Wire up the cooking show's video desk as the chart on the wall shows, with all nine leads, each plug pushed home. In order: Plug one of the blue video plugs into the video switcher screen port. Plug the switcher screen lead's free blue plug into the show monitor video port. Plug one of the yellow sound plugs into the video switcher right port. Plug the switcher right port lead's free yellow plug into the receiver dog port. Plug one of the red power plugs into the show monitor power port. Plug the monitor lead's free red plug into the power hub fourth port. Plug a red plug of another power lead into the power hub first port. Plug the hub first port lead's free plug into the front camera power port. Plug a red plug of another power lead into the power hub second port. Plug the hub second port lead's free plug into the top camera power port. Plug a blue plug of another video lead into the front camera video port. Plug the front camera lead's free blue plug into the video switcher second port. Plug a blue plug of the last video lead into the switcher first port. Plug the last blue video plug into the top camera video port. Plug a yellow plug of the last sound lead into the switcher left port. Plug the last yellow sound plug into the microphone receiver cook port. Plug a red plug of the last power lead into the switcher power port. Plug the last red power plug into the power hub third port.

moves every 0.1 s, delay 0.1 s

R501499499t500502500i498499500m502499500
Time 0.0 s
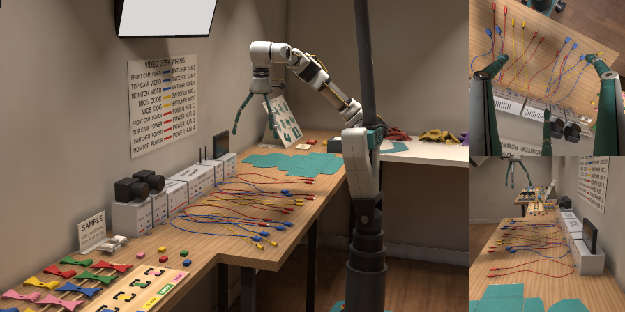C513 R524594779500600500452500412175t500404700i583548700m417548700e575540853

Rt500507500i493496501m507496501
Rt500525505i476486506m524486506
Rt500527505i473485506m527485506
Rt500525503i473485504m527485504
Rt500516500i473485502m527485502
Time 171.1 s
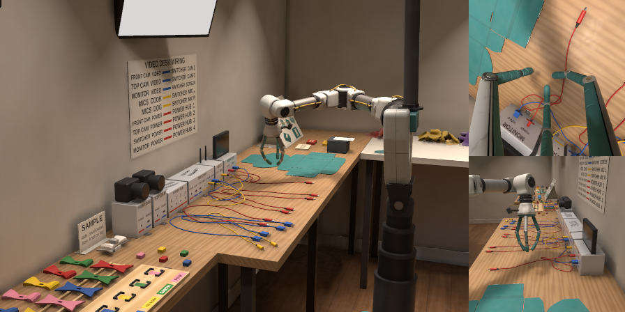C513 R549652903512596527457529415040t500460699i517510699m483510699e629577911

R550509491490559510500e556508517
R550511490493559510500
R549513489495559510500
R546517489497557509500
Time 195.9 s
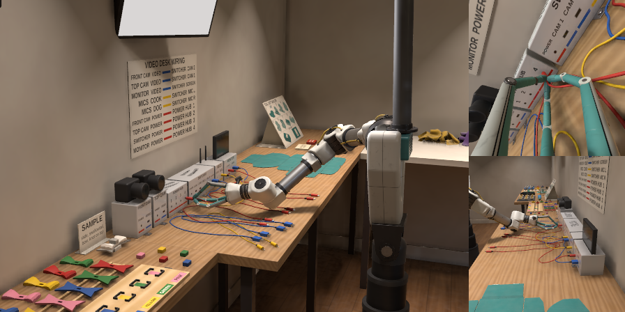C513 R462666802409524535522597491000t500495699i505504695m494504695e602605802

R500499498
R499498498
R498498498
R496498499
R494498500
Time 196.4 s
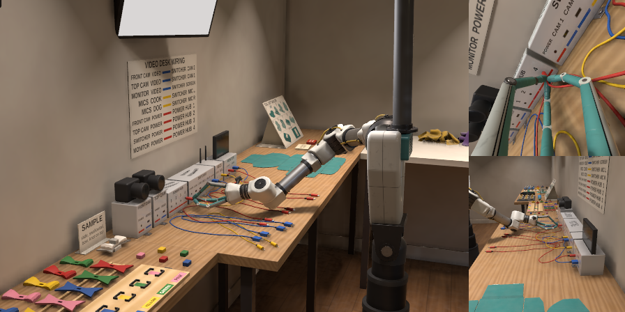C513 R462666802409524535522597491000t500495699i505504695m494505695e602605802

R493497501
R493498502
Rt500505498
Rt500507496
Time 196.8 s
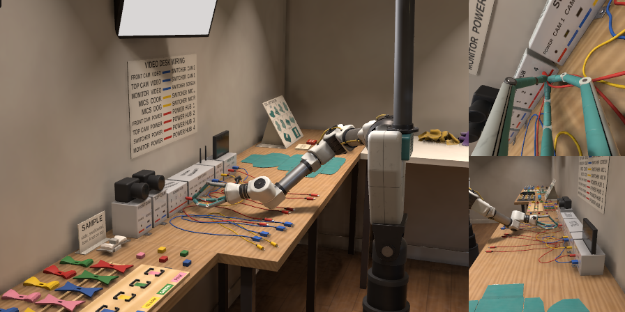C513 R461665802409524535522597491000t500496699i505505695m494505695e602605802

R494498501t500510495
Rt500517493i477489489m519488490
Rt500523491m518489491
R494497501
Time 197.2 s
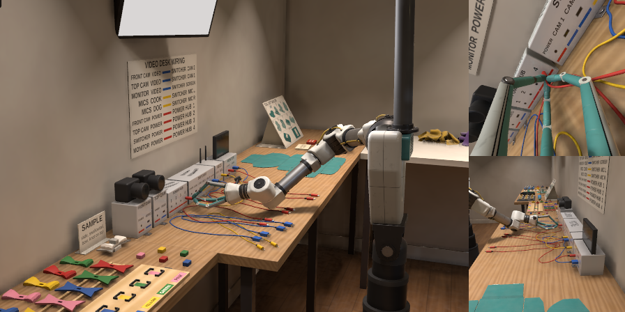C513 R461666802409524535522597491000t500493699i505503694m496503693e601605802

R492498502
R491498502
R489498503
R491497503
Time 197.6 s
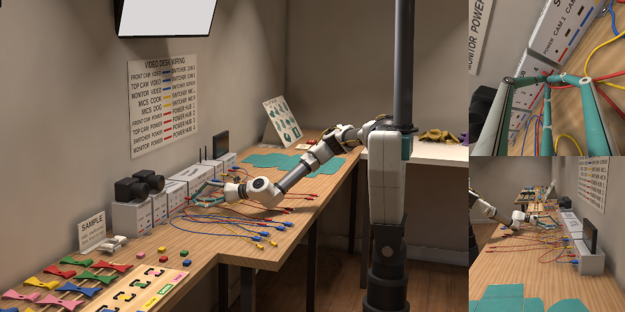C513 R460666802409524535522597491000t500494699i505504694m496504693e601605802

R489497504t500508498
R488497505t500512497e491498498
R486497505t500516496
Rt500520494
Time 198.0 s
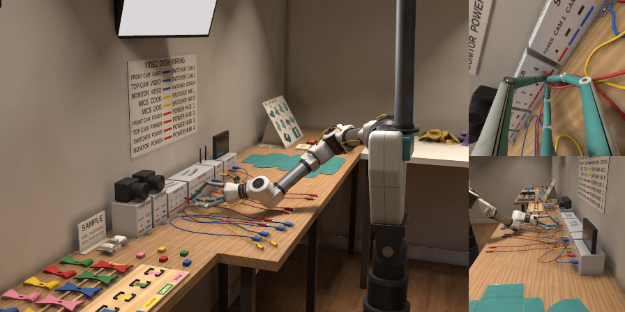C513 R460666802409524535523597491000t500493699i505504694m496504693e600605801

R486497505t500521493
R487498505t500523491
R490499504
R492499503
R494500502
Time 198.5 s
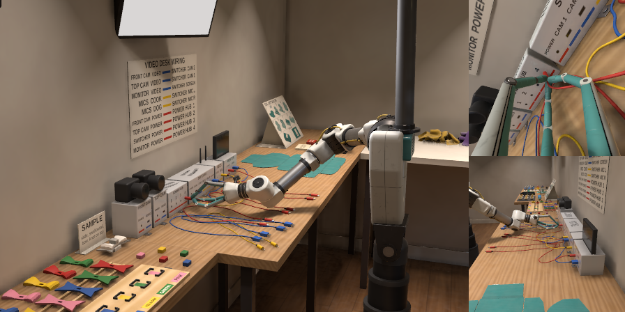C513 R460665802409524535522597491000t500496699i505506694m496506693e600605801

R495500502
R495500501
hold
hold
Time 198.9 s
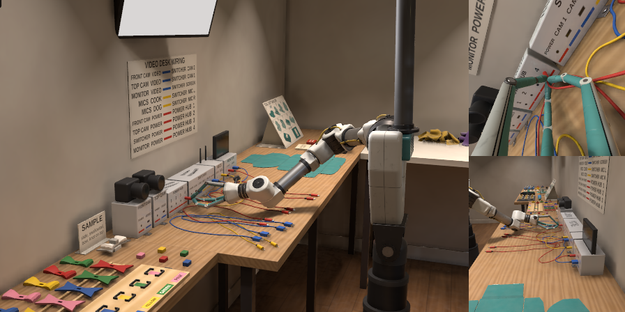C513 R460665802409524535522597491000t500495699i505506694m496506693e600605802

Rt500486500i504502499m493503500
Rt500487499i511506498m489506498
Rt500489498i510506497m491506497
Rt500485499i514508500m488507500
